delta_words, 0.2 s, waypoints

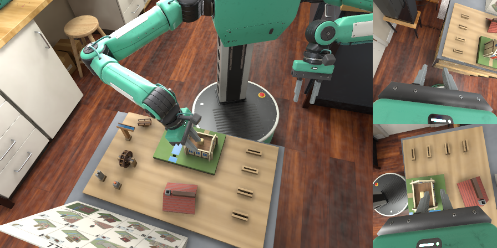R -37 707 408, 42 90 -13, -28 0 -96, 28. L 333 662 534, -13 84 -52, -97 0 23, 40. Camera 848, -8 82 57, 100 9 0

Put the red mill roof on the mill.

R left 20 down 3 near 49 ccw 3 close 1 L near 1 tipaway 0
